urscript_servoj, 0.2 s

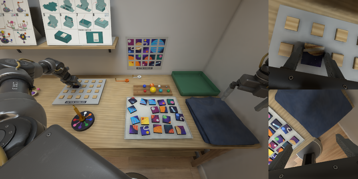R joints 125 20 -125 83 -72 35 149, 589 -232 271, 0 0 -100, 0 -100 0, 110. L joints 92 75 -124 52 -40 14 -72, 470 815 35, 36 19 -92, 48 -88 0, 56. Torso joints 708. Base. Head 29 43. Camera 123 40 609, 64 35 -68, 48 -88 0
servoj([2.1746, 0.3445, -2.1904, 1.4555, -1.2522, 0.6047, 2.6010]) # right
rq_move(0) # right
servoj([1.6043, 1.3065, -2.1653, 0.9162, -0.6916, 0.2367, -1.2589]) # left
rq_move(126) # left
set_torso([0.708])
set_base([0.000, 0.000, 0.0000])
set_head([0.4985, 0.7510])

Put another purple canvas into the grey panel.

servoj([2.1742, 0.3433, -2.1906, 1.4542, -1.2523, 0.6051, 2.6007]) # right
servoj([1.6033, 1.3057, -2.1655, 0.9142, -0.6908, 0.2382, -1.2587]) # left
set_base([0.000, 0.000, -0.0001])
